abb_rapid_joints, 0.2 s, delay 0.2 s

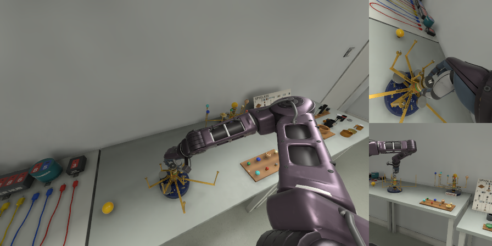R joints 103 53 -125 126 54 -37 46, 429 -105 155, -1 -1 -100, 71 70 -2, 19, tips 12 17 104, 14 61 105, 5 37 53, -8 34 48, -18 33 43. Torso joints 706. Base. Camera 130 -36 639, 72 -29 -63, -38 -93 0
MoveAbsJ [102.6,53.0,-124.5,126.1,53.9,-36.6,46.0], vmax, fine, tool0;
g_MoveTo 19.3;
Set_thumb [11.8,17.3,104.5];
Set_index [13.7,61.0,105.2];
Set_middle [5.3,37.4,53.3];
Set_ring [-7.5,34.3,47.5];
Set_little [-18.2,33.5,43.3];
Set_torso [706.1];
Set_base [0.0,0.0,0.0];

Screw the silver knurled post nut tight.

MoveAbsJ [107.2,50.5,-129.9,115.7,102.0,-26.1,-20.4], vmax, fine, tool0;
g_MoveTo 21.0;
Set_thumb [12.0,15.6,104.3];
Set_index [13.1,61.7,105.2];
Set_middle [5.3,36.6,61.1];
Set_ring [-8.2,34.5,53.7];
Set_little [-18.2,33.5,46.3];
Set_torso [704.7];
Set_base [0.2,-0.2,0.0];
